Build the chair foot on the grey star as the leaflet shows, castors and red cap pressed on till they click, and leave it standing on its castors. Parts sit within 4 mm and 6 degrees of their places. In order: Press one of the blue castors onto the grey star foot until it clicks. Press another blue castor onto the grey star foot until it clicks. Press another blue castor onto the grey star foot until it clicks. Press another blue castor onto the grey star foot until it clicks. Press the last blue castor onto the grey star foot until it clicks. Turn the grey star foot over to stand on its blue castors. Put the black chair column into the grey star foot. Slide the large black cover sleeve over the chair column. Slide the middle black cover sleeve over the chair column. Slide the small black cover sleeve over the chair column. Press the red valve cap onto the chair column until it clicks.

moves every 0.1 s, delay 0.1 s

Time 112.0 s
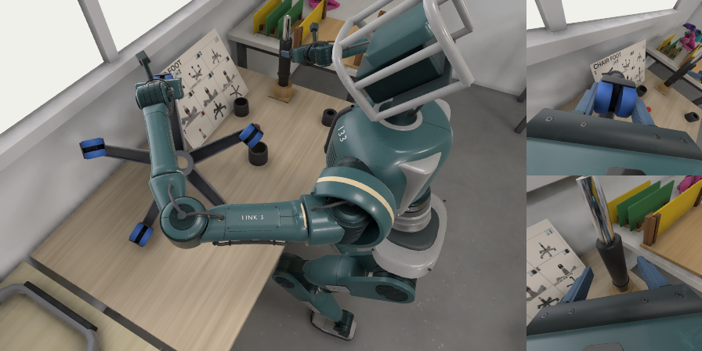C552 R529677545456541580588500548078e628642509 L433644446485548586599500517050e467637330

L499475505499499501500
L500480505
L501484503499500501500
L500489501
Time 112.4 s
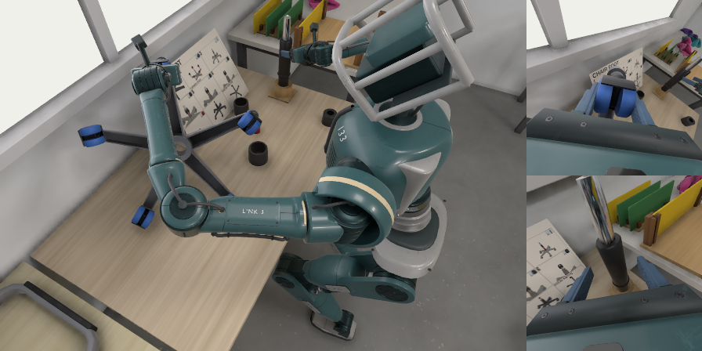C552 R529677545456541580588500548078e628642509 L433636449484547587598500518051e467633334

L501494499
hold
hold
hold
hold
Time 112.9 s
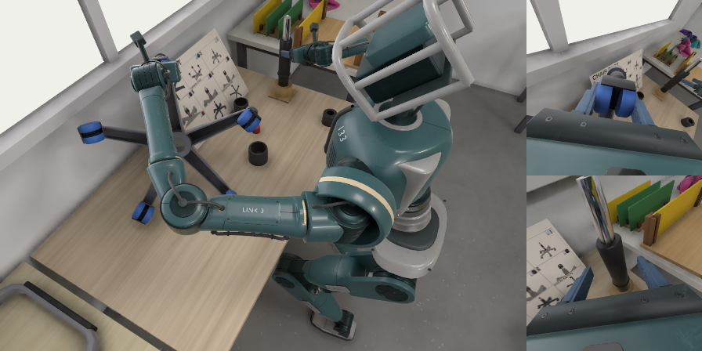C552 R529677545456541580588500548078e628642509 L432634449484547587598501518050e467632334

hold
L502497498
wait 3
L503494490
L505490480500500501500
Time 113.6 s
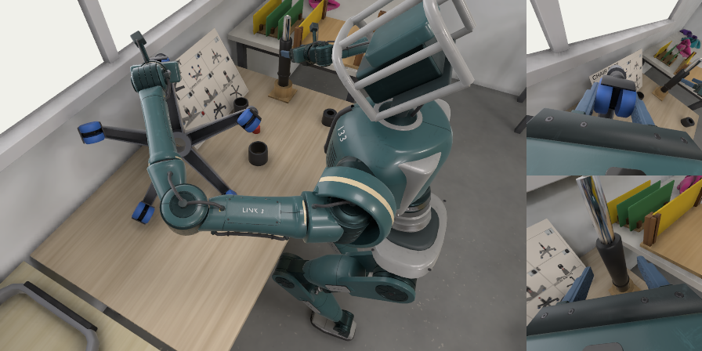C552 R529677545456541580588500548078e628642509 L433634449484547587598501518050e467632334

L506486468502499501500
L507484462504499502500
L508484459506500502500e508506457
L509485459507501502500e511507456
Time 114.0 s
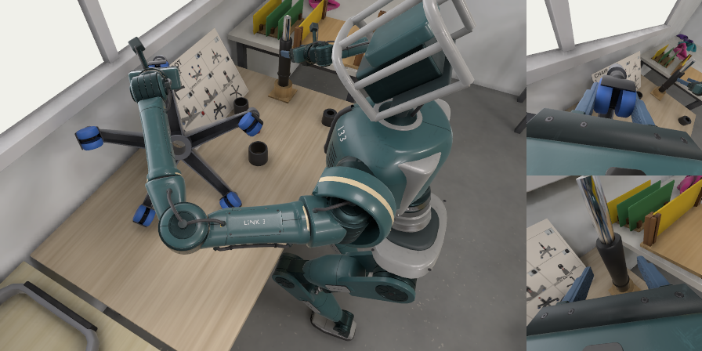C552 R529677545456541580588500548078e628642509 L435630438483542589598501519051e468633322

L508487459507500502500e514509455
L508490459507500502500e516512457
L508494458508500502500e519514457
L508497458508500502500e522513457
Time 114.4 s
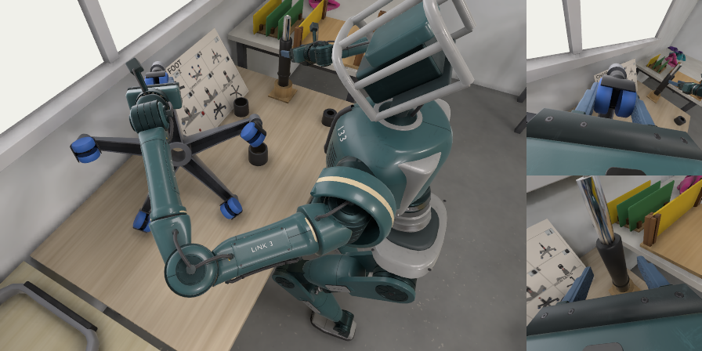C552 R529677545456541580588500548078e628642509 L438626421482530594598501519050e473638304

L508499459507500503500e526511459
L508501459507500503500e529510460
L509502459506500503500e531509463
L509502459505500503500e532504466
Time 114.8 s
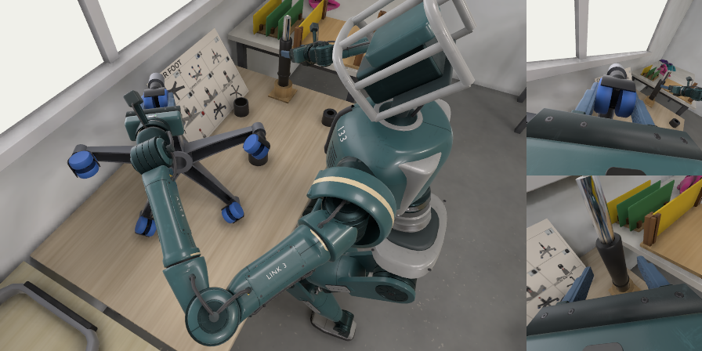C552 R529677545456541580588500548078e628642509 L441625404482515597598500519050e484643288

L509503459503500503500e535497467
L509502460e536490470
L509501462498500502500e534486475
L508499467
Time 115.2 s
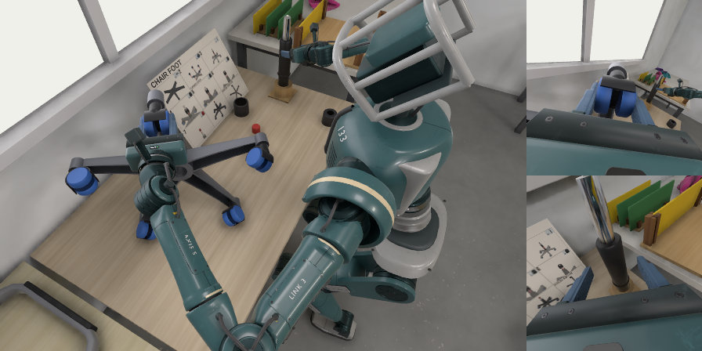C552 R529677545456541580588500548078e628642509 L445625387481505598598500519051e498642274

L504499479
L501499492
L500500499
hold
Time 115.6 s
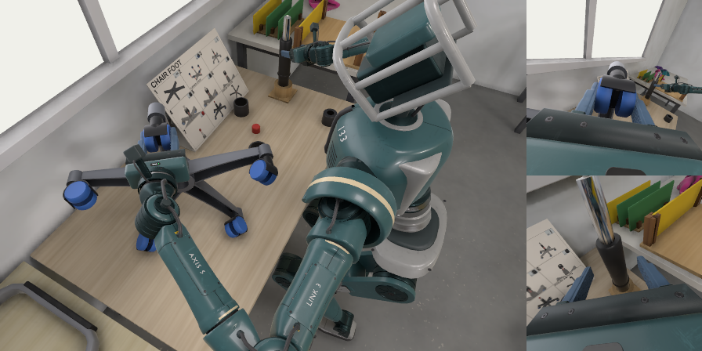C552 R529677545456541580588500548078e628642509 L447625378481507598598500519050e506639269

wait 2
L501501494498501502500
L503502485497501502500
L506504471494500502500
L507506459492499501500
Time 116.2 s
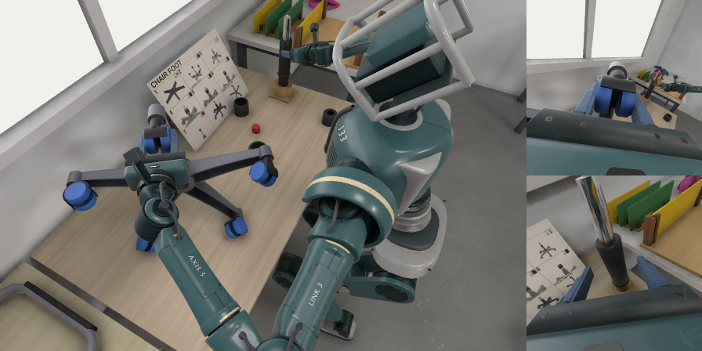C552 R529677545456541580588500548078e628642509 L447625376482507598598501518051e508638268

L508509451490499500500
L509512448488499501500e541482488
L509515446488499500500e540483491
L509517447488499500500e536486494
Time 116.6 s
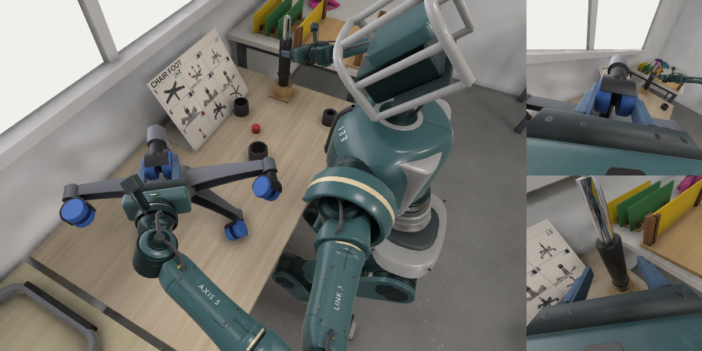C552 R530677545456541580588500548078e628642509 L451627357482515597598500518051e523632262

L508521448487499500500e532489496
L508523449487499500500e528489498
L507525449488499500500e525491499
L507528450488499500500e522492500
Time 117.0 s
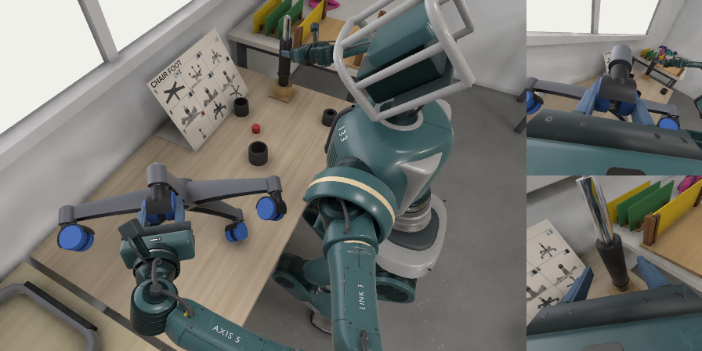C552 R530677545456541580588500548078e628642509 L455633336482526595598500519051e536628260

L507530452487499500500e517492501
L506532452487498500500e515494501
L506534454487498500500e511495501
L505536456488498500500e508495501
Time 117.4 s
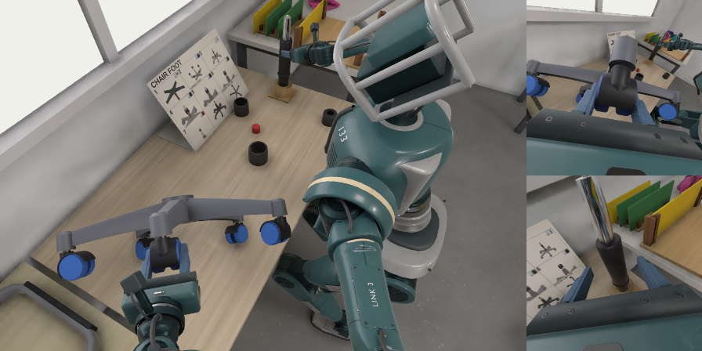C552 R530677545456541580588500548078e628642509 L459644315483537591598500519051e544626261

L504540459488498500500e506496501
L504544464489498501500e503500500
L502549473491498501500e501504499
L501551484e500505499
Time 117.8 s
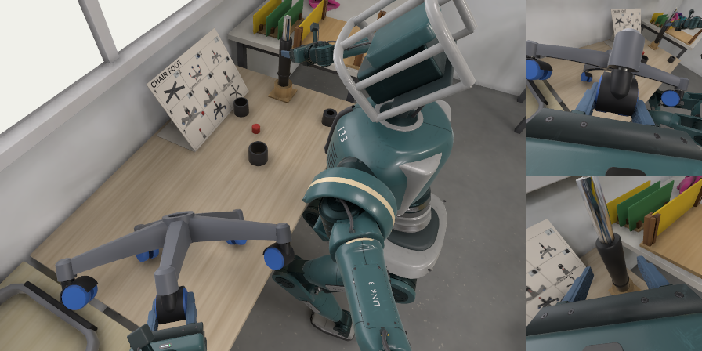C552 R530677545456541580588500548078e628642509 L463658298484546587598500518051e546626261

L499552496
L498552507495498501500
L496550518
L494548526
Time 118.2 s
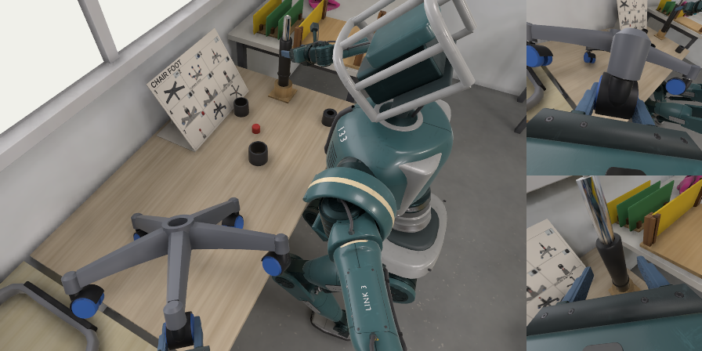C552 R530677545456541580588500548078e628642509 L463679295483548586598500520050e543629260

L493546530
L493545532
L494544531
L494542530496499501491
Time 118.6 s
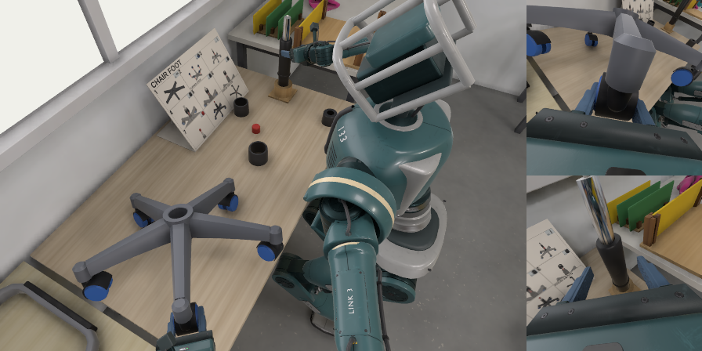C552 R529677545456541580588500548078e628642509 L461698306482549585598500520050e536634260

L495541527
L496538523
L496534518496500500500
L497530516
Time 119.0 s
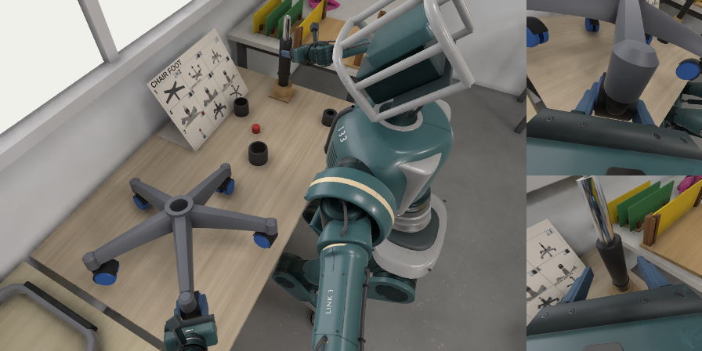C552 R529677545456541580588500548078e628642509 L459715318482549585598500521050e525639261

L497528514
L498526514
L498523511496500500500
L499520509
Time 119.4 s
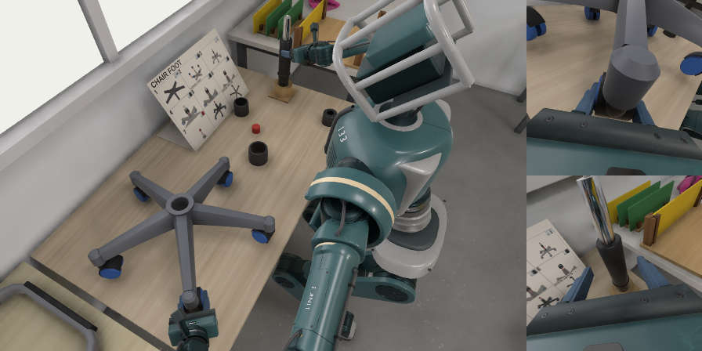C552 R529677545456541580588500548078e628642509 L457726324482548586598500521051e515642264

L499516506
L499514503
L500511502
L500509502
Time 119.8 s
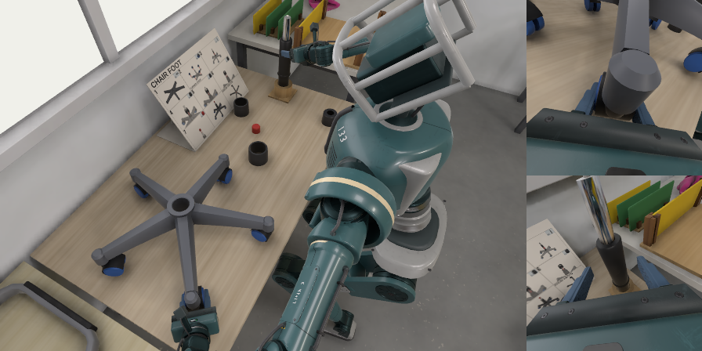C552 R529677545456541580588500548078e628642509 L457733327482549585598500521051e509644268

hold
L500502501
hold
hold
R498503504 L500501500
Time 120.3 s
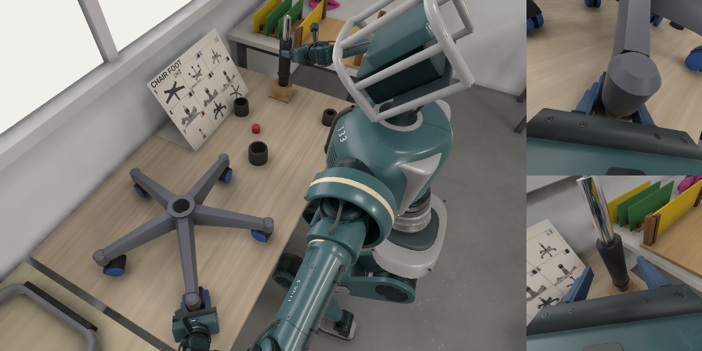C552 R529677545456541580588500548078e628642509 L457735327482549585598500521050e506645269

R495505508 L500503500499500499527
R492508514
R489510518 L500503500
R488511520
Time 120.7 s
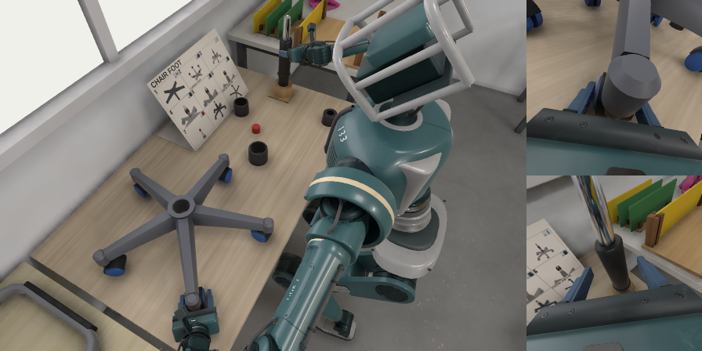C552 R527679549456541580588500548078e626643510 L457736327482549585598500521069e505645269

R489511520
R491508517
R493506513 L499501499500500500500
R495503507
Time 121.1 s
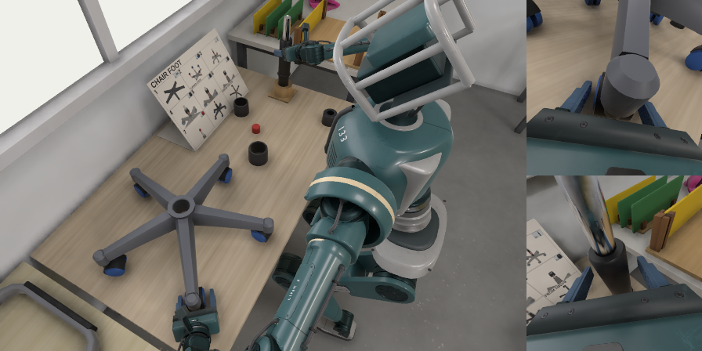C552 R523684556456541580588500548078e622646512 L457736327482550585598500521077e506645269

L500501500
hold
hold
R500500500500500500460 L501499496
R500500500500500500460 L502496491
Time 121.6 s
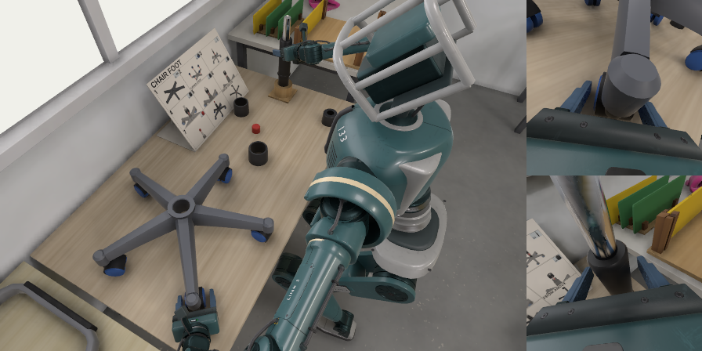C552 R522684558456541580588500548078e620647512 L457736327482550585598500521078e506645269

R501500500500500500460 L503490483
R501500500500500500460 L505486477e516492490
R500500500500500500460 L505481474e519490490
R500500500500500500460e499499501 L505476477501500500500e521488491
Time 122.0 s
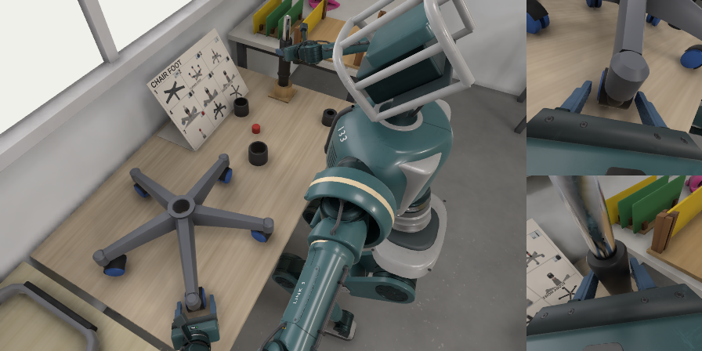C552 R522684558456541580588500548050e621647512 L458732321482550585598500521077e511643267

R500500500501500500490e500502500 L503467487503501501500
R500499500500500500490 L501460498504501501500
R500497500500500500490 L498452508506500501500
R500493500 L497448513507500501500
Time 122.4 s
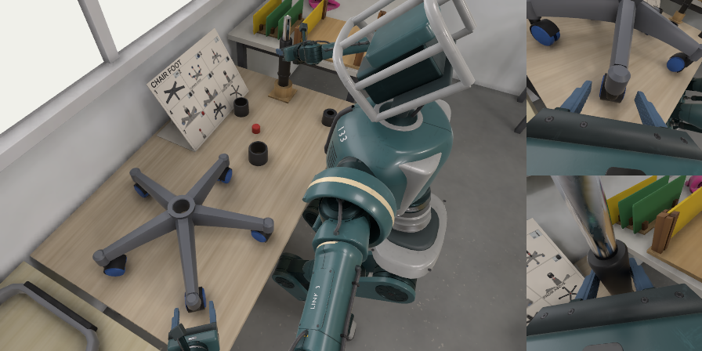C552 R522684557456541580588500548050e620647512 L459720315482547586598500520077e520639263

R500486500 L496446516508501502500
R500478500 L497447516508501502500
R500474499 L497447516508501501500
R500474499 L497447516508500501500
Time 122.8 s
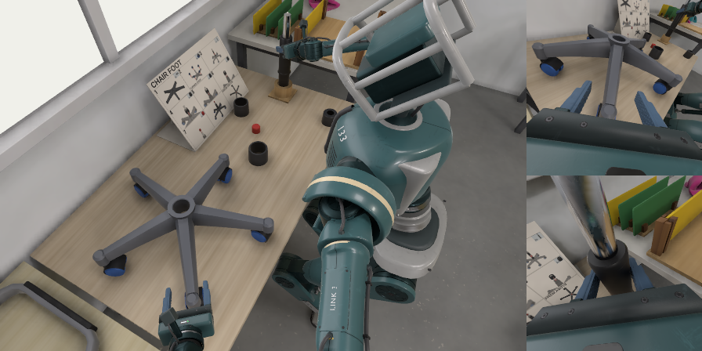C552 R522680558457542580588500548050e621646512 L458698321482538591598500520077e529634261

R500474500 L496447517508500502500
R500473499 L496447516508501502500
R500476499 L496448517509501502500
R500481499 L497448517509500502500
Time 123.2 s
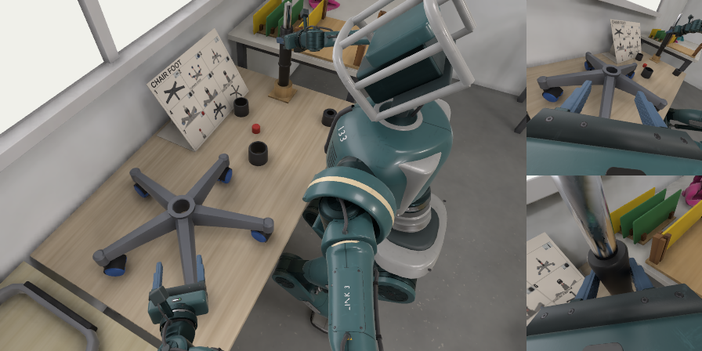C552 R522671558457542580588500548050e622644512 L456675329481528594598500519077e534632260

R500489499 L497447517509500502500
L496447517509501501500
L496448517509501501500
L496450517509500502500
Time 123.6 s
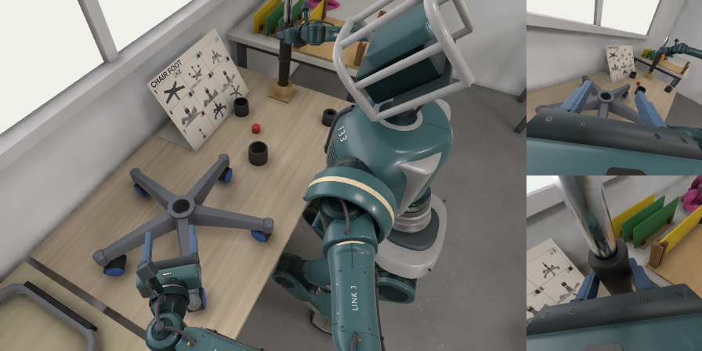C552 R522666558456542580588500548050e622644512 L454653336481516597598500519077e535631260

L497457515508500502500
L497467512506500501500
L498481506504500501500
L500493502
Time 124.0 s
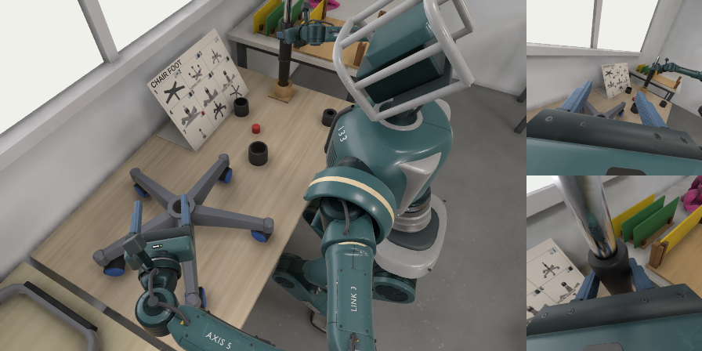C552 R522666558456542580588500548050e622644512 L452635343481505598598500519077e532632260

hold
L500500499500500500500
hold
hold
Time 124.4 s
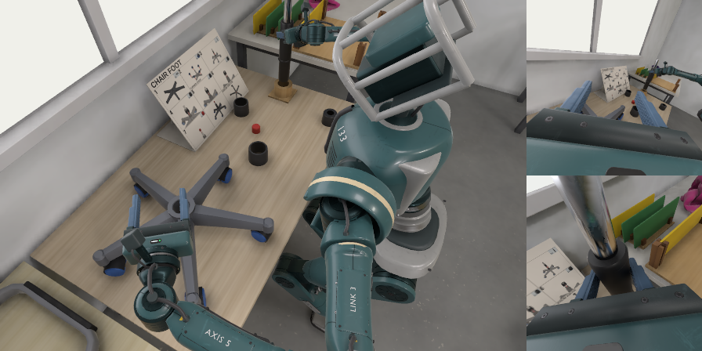C552 R522666558456542580588500548050e622644512 L452633343481503598598500519077e532633260

hold
hold
L500501499
R501496499 L499501499
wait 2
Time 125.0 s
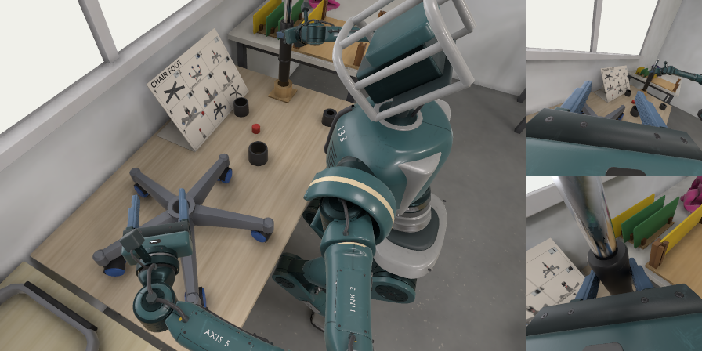C552 R522666558456542580588500548050e622644512 L452634343481504598598500519077e532633260

R500497499501500500500
hold
R498497495501499500500
R496495489500498500500
R490493478499495499500
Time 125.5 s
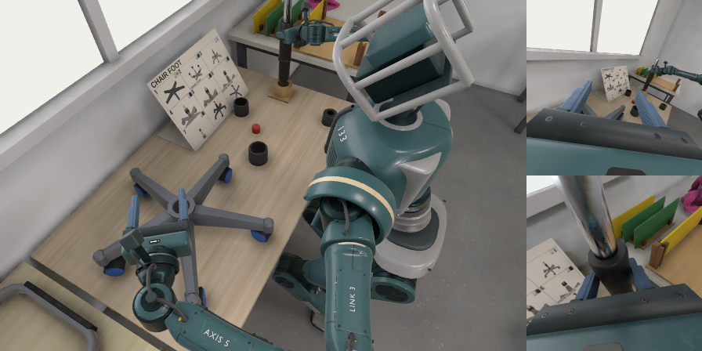C552 R521666557456541580587499549050e622644512 L452634343481504598598500519077e532633260

R483489466498492498500
R477487455498489498500
R475486450498488499500
R474487447499486498500
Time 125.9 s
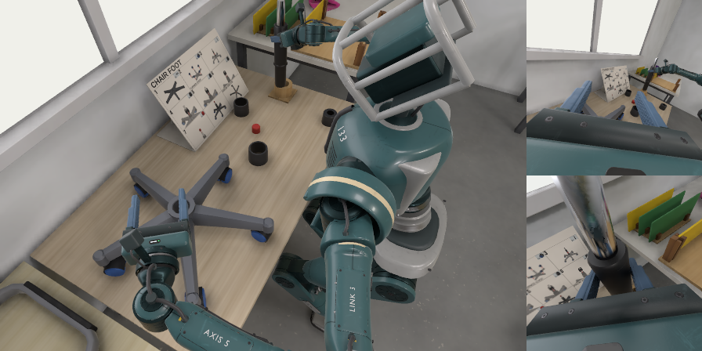C552 R514662542448546572581499559050e618645513 L452634343481504598598500519077e532633260

R474486446499486498500
R474486446498486498500e471501505
R474487446498487499500e469500505
R474488446499486499500
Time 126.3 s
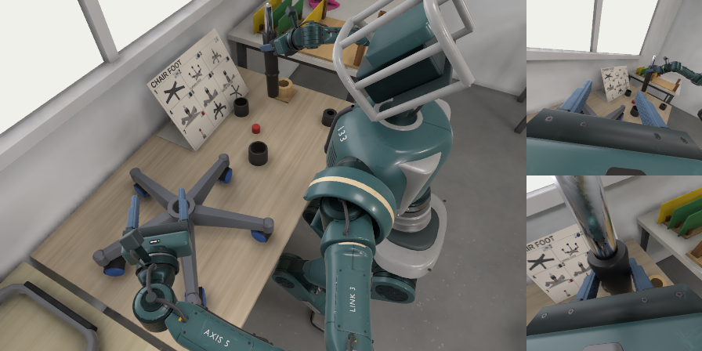C552 R504658519437550559568498574050e608646515 L452634343481504598598500519077e532632260

R474489446499486499500
R474487447499486499500
R474487446499486500500
R475488446499486500500
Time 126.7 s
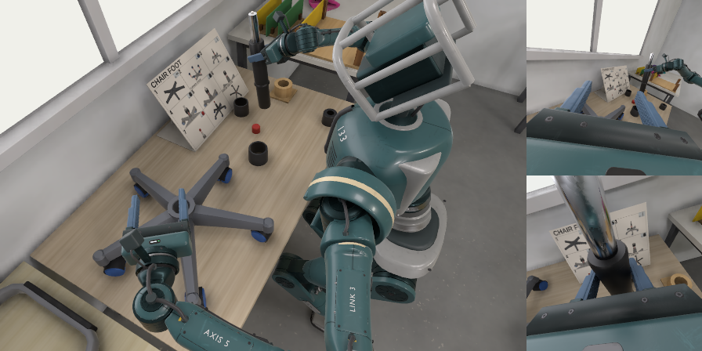C552 R493653497428552545552498586050e593647516 L452634343481504598598500519077e532632260

R475489445499486500500
R475489445499486500500
R475488445499486500500
R475488447499486501500
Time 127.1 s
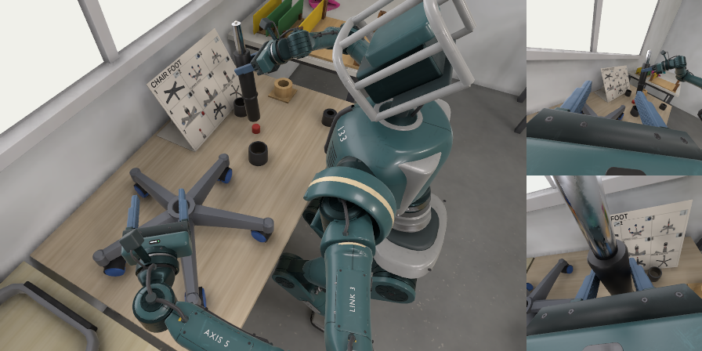C552 R482650474420553529534500594050e575647513 L452634343481504598598500519077e532632260

R475489446499486501500
R476490445500486501500
R476490445500486501500
R476489445499486502500
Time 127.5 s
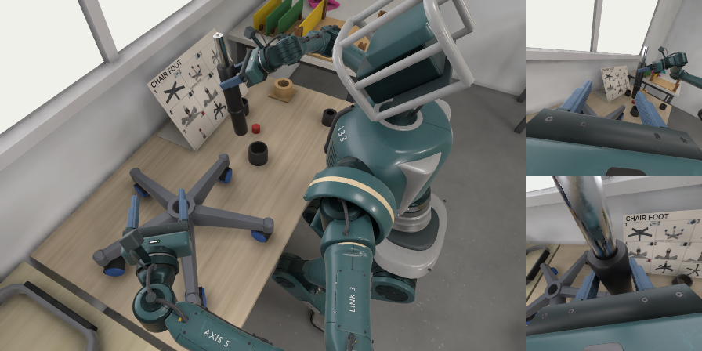C552 R472646451416553512514500599050e557645505 L452634343481504598598500519077e532632260

R476489446499486502500
R476490446499486502500
R476490446500486502500
R477490445500486503500
